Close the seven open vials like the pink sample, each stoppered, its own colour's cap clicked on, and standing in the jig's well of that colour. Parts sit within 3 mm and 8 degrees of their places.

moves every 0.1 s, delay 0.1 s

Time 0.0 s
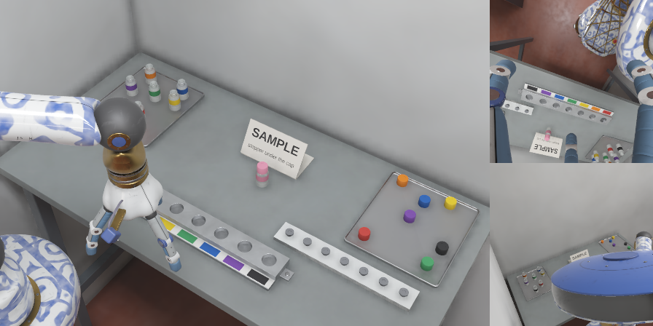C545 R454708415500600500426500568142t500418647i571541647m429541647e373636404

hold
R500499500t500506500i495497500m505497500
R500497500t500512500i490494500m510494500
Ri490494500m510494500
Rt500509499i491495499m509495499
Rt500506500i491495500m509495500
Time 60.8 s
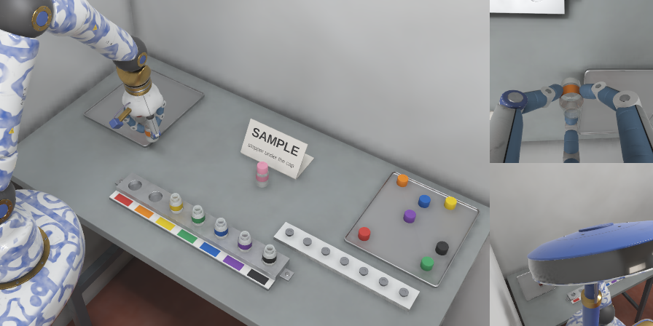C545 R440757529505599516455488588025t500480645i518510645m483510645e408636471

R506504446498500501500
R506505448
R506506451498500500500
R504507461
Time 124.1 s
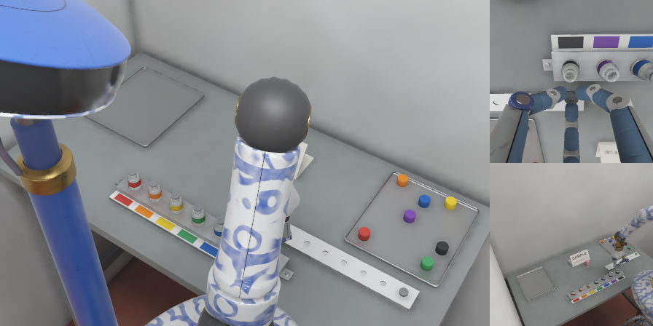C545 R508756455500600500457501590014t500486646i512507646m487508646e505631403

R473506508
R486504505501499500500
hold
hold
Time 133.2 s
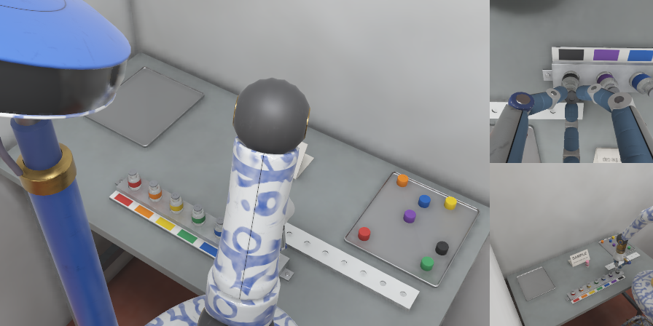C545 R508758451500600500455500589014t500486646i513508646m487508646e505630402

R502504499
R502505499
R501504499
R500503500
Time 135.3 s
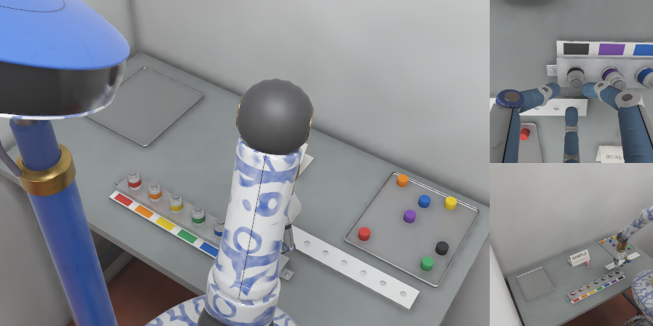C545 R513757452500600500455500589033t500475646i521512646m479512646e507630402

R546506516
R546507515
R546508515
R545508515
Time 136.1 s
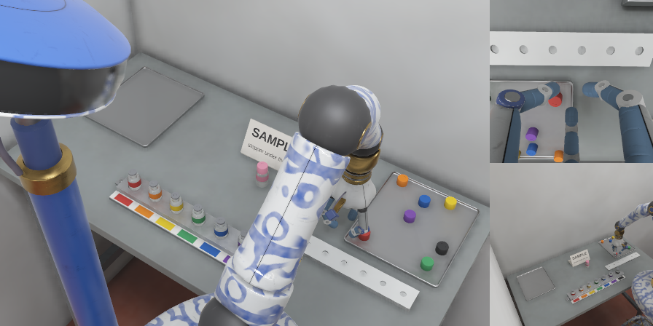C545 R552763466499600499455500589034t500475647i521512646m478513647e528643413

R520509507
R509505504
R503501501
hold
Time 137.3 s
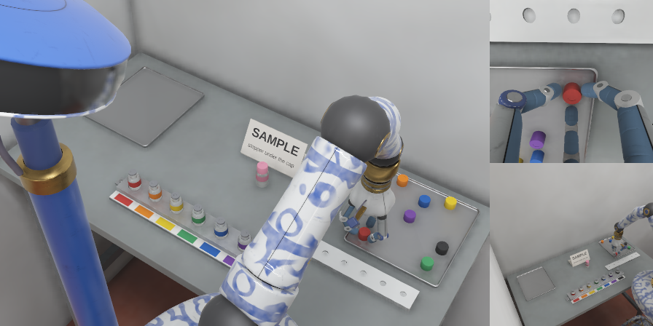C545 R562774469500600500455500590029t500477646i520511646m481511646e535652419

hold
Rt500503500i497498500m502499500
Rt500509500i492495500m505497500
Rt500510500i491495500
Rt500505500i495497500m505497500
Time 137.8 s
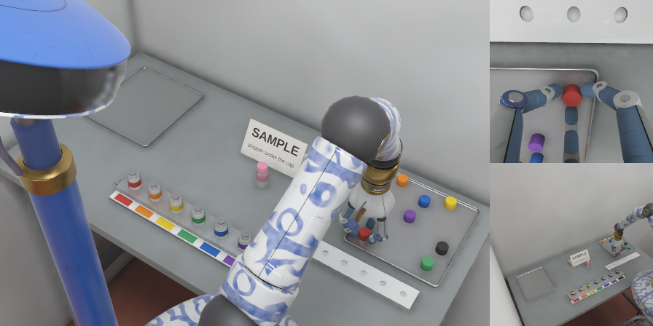C545 R562774469500600500455500590026t500480647i518510647m481511647e536652419

Rt500502499i496498498m504498498
Rt500507496i490494494m511494494
Rt500512493i484490490m516491490
Rt500513493i483490490m517490490
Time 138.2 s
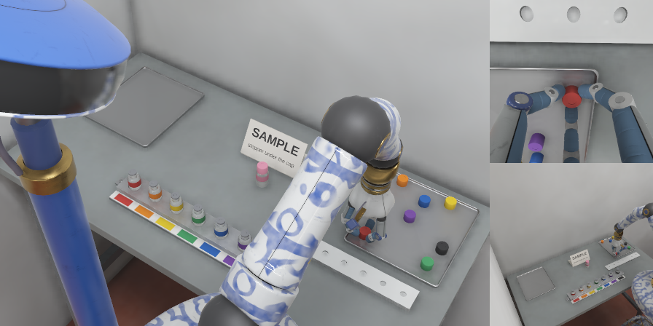C545 R562774469500600500455500590021t500483647i516509647m483510647e536652419

Rm516491491
hold
Rt500508496i489494494m511494495
hold
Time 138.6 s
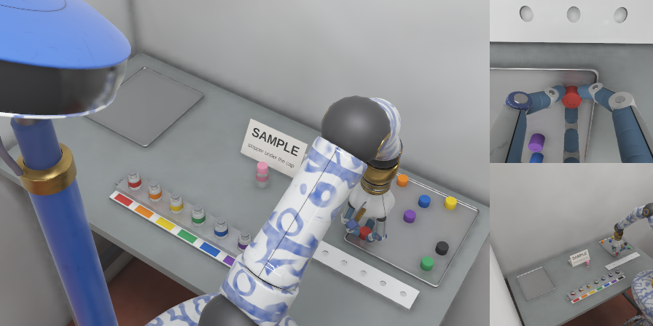C545 R562774469500600500455500590019t500483646i515509647m484509646e536652419

hold
R497488500t500509496
R493475502
R481466505
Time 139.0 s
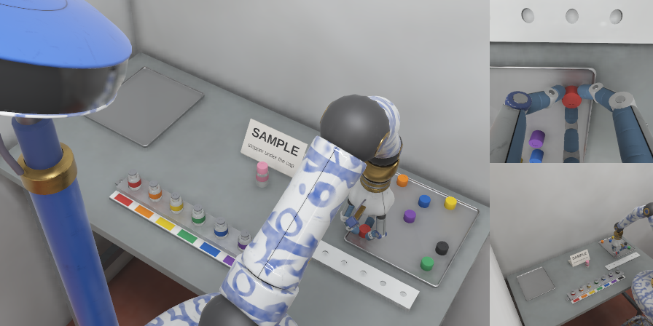C545 R561771469500600500455500590020t500483646i515509646m484509646e535651418

R468465509499501501500t500510496i487493493m513493494
R457471512498500501500t500511495i485492492m514492493
R451480514497500502500t500513494i484491491m516491491
R447489515497500502500
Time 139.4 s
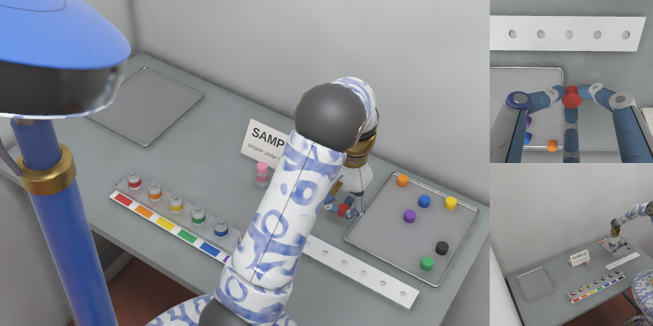C545 R546758473499600499456501590020t500483646i515509646m484509646e525643415

R447493516497500502500
R446496516497500502500t500512494
R446497516497500503500
R446498515497500503500
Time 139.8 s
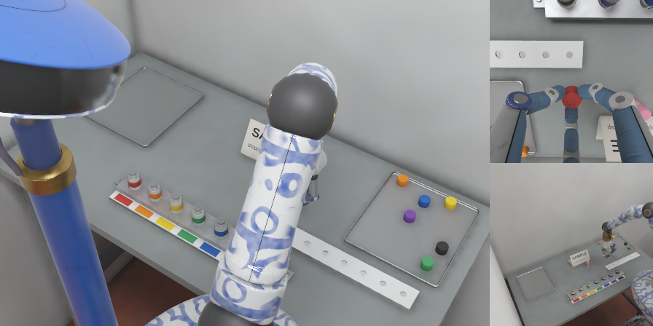C545 R522755479497600494456504590019t500483646i515509646m484509646e516642419

R446497516497500502500
R446497516497500502500
R446497516497500503500t500511495i485491492m514492493
R446497516498500503500t500512494i484490490m515491491
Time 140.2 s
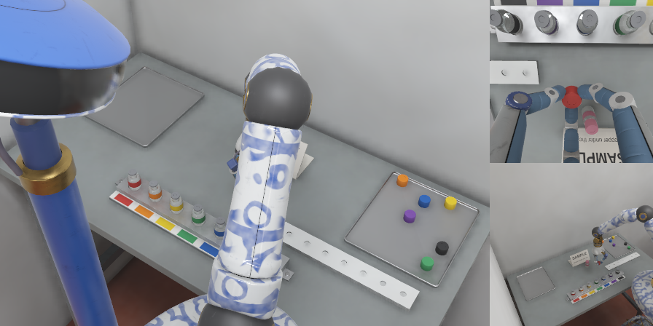C545 R499754486494599489456507589019t500483646i515509646m484509646e508644425

R446497516498500503500t500511495i485491492m514492493
R446497515497500503500t500509496i487492493m512493494
R446498515497500502500t500511495i486492492m514492493
R446498516498500502500i485491491m515491492
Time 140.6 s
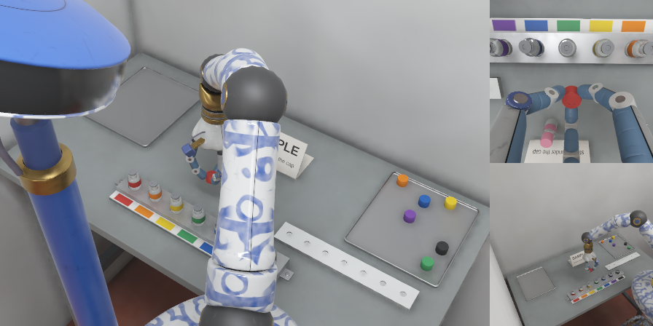C545 R475752492490598485456510589020t500483646i515508646m484509646e500649432

R446498516498500502500t500512494i484491491
R447498515498500503500
R448500515498500503500
R449502515498500502500m516491491
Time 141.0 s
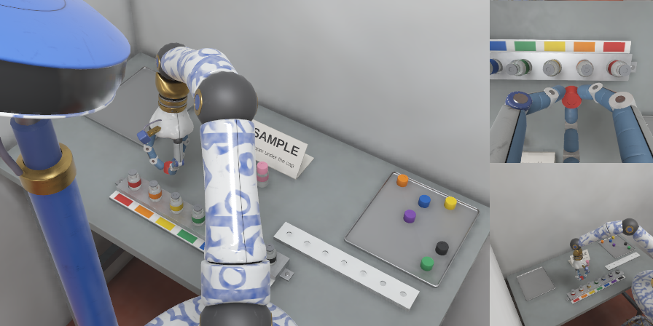C545 R454752497488597481455512589019t500483646i515509646m484509646e489657440

R452506514
R463510510500500501500
R477512506500500502500
R490509503
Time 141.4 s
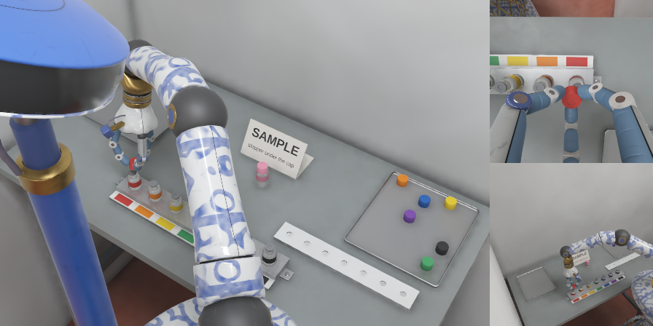C545 R433755503487597478455514588019t500483646i515509646m484509646e477670446

R497503502
hold
hold
R501500500
hold
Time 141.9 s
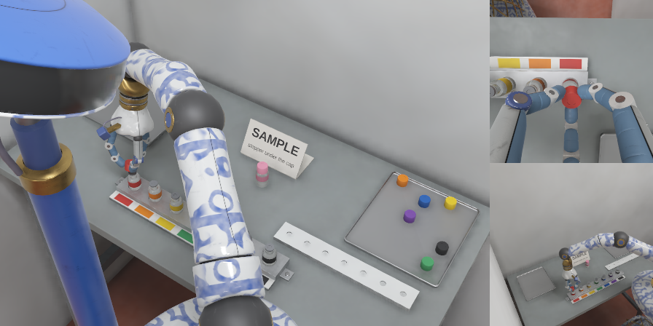C545 R432756503485597478455513588019t500483646i515509646m484509646e476673447

hold
R503503502495500503500
R505506504489500507500
R505508505489500507500
R503506503493500505500
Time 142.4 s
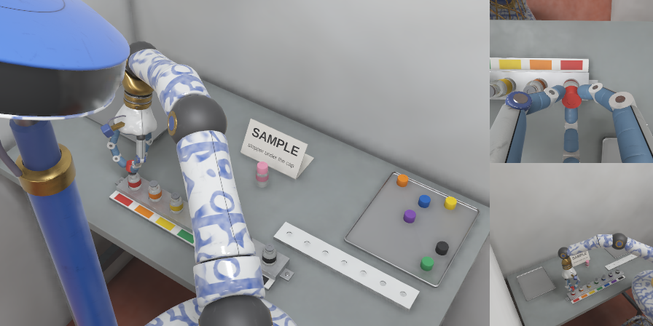C545 R433757504481594471454517587019t500483646i515509646m484509646e477679450

R501504500497500503500
R501503499
R500502499
R498501498501500499500
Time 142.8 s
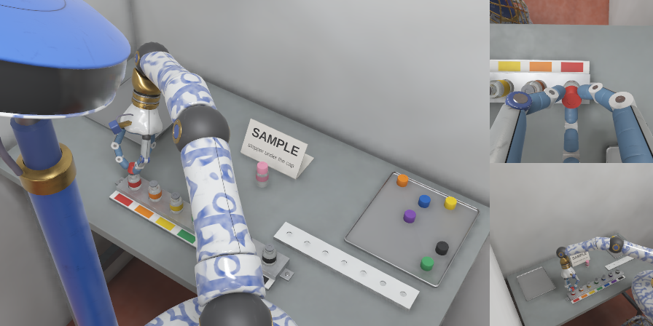C545 R433759504477591465453521586019t500483646i515509646m484509646e478685452

R497501496506500495500
R498501496512500492500
R498500495516500490500
R498500496517500489500
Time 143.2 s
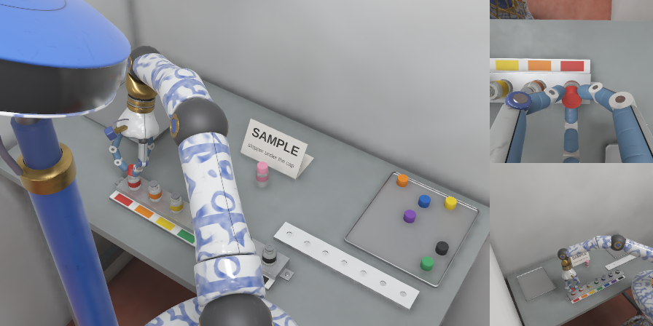C545 R433761504482595473454516587019t500483646i515509646m484509646e477678449

R498500496516500488500
R498500496515500489500
R498500498510500494500
R500500499504500498500
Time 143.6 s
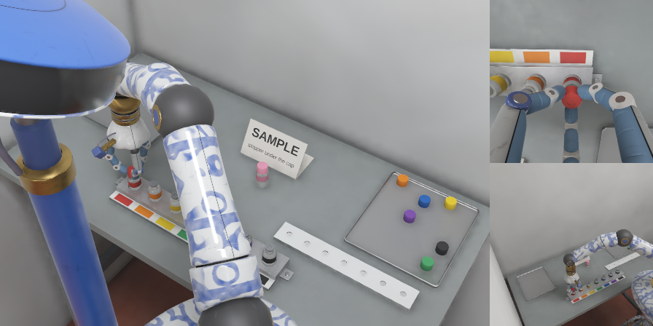C545 R432761503498600497456502590019t500483646i515509646m484509646e471664441

R500500500
Ri485490491
hold
hold
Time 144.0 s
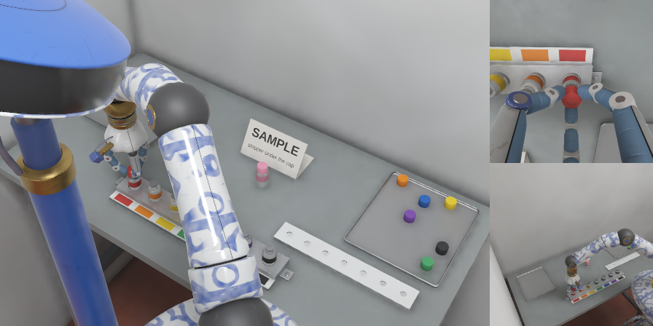C545 R432761503500600500456500590019t500483646i515509646m484509646e470663439

R501503500t500521489i475485483m525485483
R501506500t500531480i464479468m536479469
R500507500t500532478i462478465m538478466
R500506500
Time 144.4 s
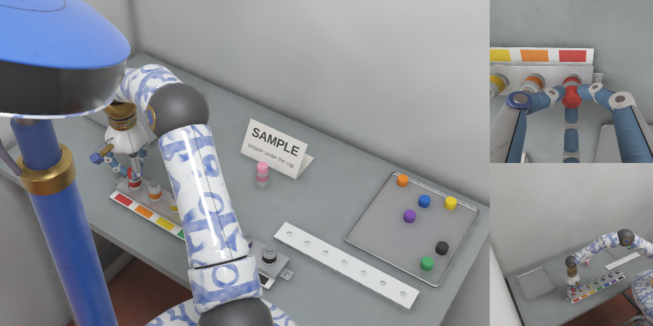C545 R432762503500600500456500590018t500484646i515508646m484509646e470663440

R500507500
R500508500
hold
hold
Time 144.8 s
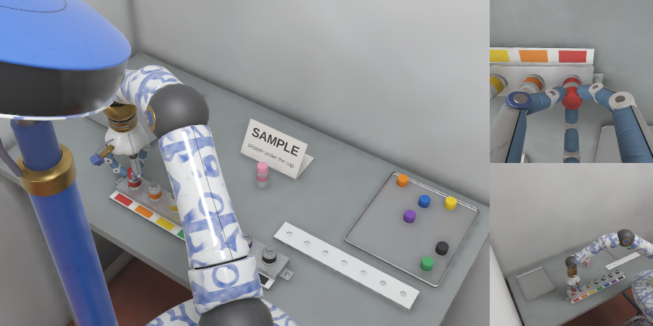C545 R432763502499600501456499590018t500485645i515508645m485509645e470664440

R500503500
R500500500
R500498500
R500495500
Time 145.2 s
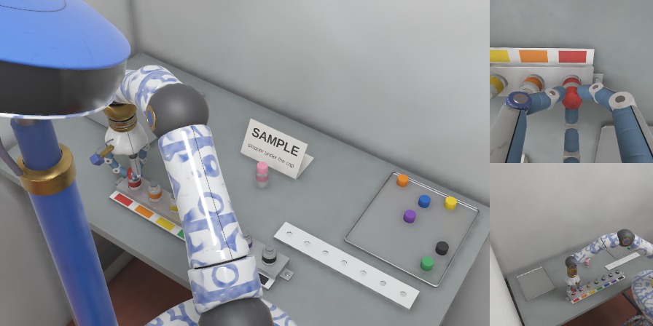C545 R432763503500600500456500590018t500485645i515508645m485509645e470663440

hold
hold
hold
R501502500t500524485i469482476m530481477
R501505500t500509496i488493494m512493494
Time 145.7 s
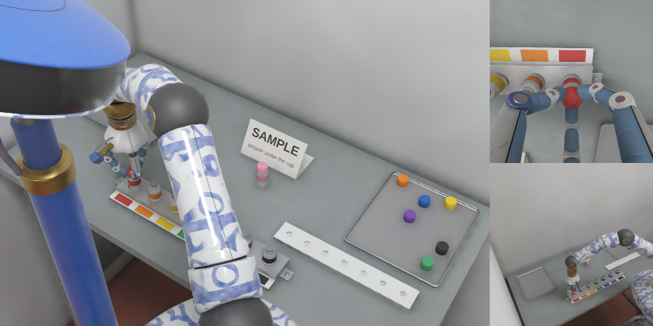C545 R432762503500600500456500590018t500485645i515508646m485509645e470663440

R500504500t500499500i500500501m500500501
Rt500499500i501501500m499501500
Rt500499500i501501500m499501500
Rt500499499i501501499m499501499
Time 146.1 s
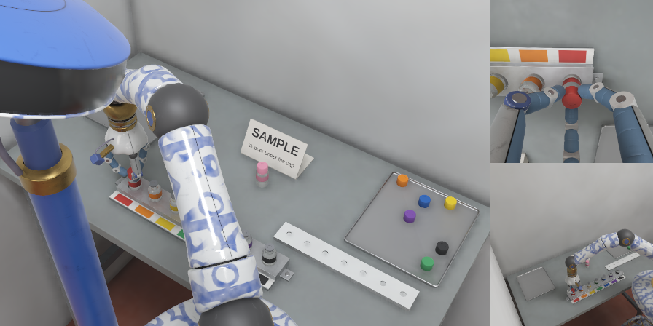C545 R432763503500600500456500590021t500483646i516509647m483510646e470663440

Rt500494500i505503500m496502500
R501498500t500492500i506503500m495503500
R504489500t500493501
R509478500t500498501i502501501m498501501
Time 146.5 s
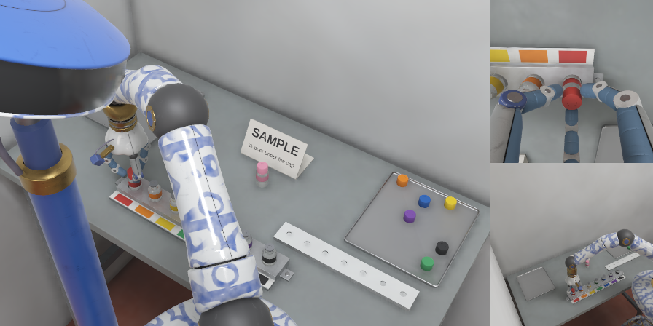C545 R432763503500600500456500590031t500477646i520511646m480512646e470663440

R524474500500498499500
R540475501500495499500
R551483501500493499500i499500500
R554492501500492499500
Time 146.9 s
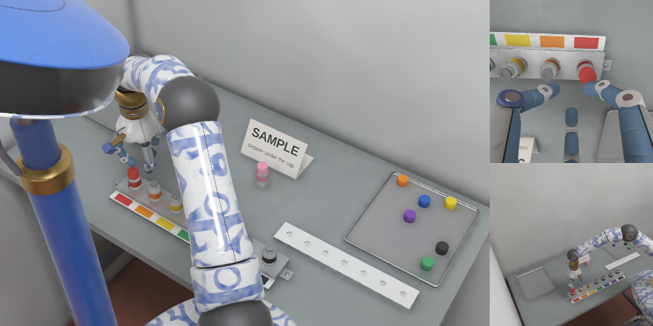C545 R442753503500600501453500588035t500475647i522513647m478513647e477656437

R555499502500492499500t500499500
R555502502500491498500
R556503501500490498500
R555503501500490499500
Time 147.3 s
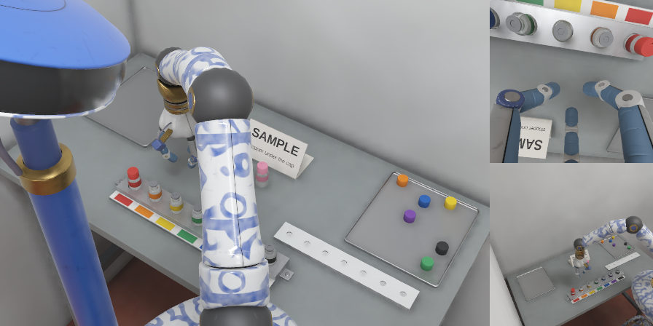C545 R466752504502600501442500581035t500475647i522513647m478513647e489651435

R555504501500490499500
R555504502501489498500
R555504502501489498500
R554504501501489498500
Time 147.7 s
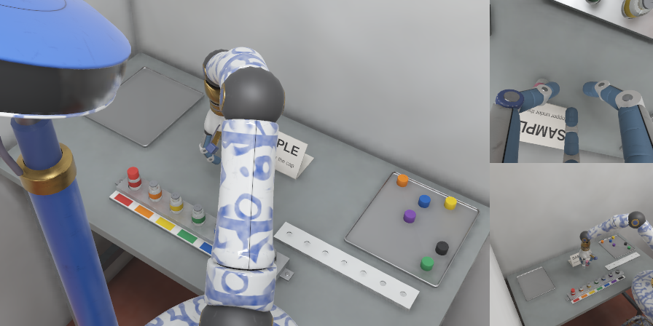C545 R490753505503600503430500571036t500474647i522513647m478513647e500650433

R555504501501489498500
R555504501500489498500
R555503502500489498500
R555504502501488499500
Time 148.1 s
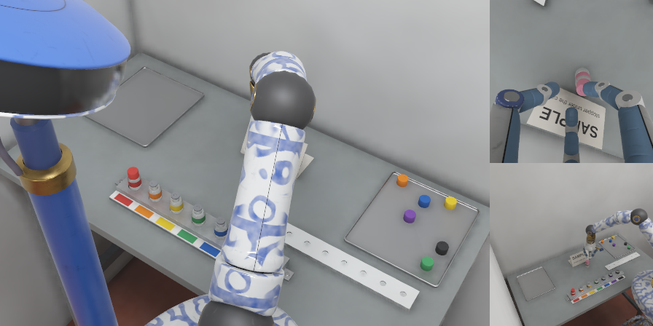C545 R514755506505600504419501558036t500474647i522513647m478513647e512652433

R555504501501488499500
R555504501501489498500
R554504502501490498500
R554504502501490498500
